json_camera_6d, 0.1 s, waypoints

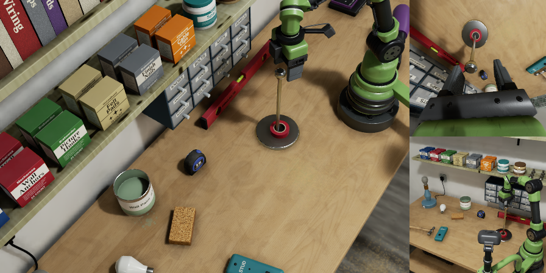R 214 -181 1227, 9 60 80, 38 72 -58, 60. Camera 1179, -9 -60 -79
{"arm": {"position": [0.214, -0.181, 1.227], "rotation": [0.922, -0.351, 0.163, 0.377, 0.719, -0.584], "gripper": 0.060}}

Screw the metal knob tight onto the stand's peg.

{"arm": {"position": [0.244, -0.170, 1.205], "rotation": [0.921, -0.354, 0.163, 0.379, 0.717, -0.585], "gripper": 0.060}}
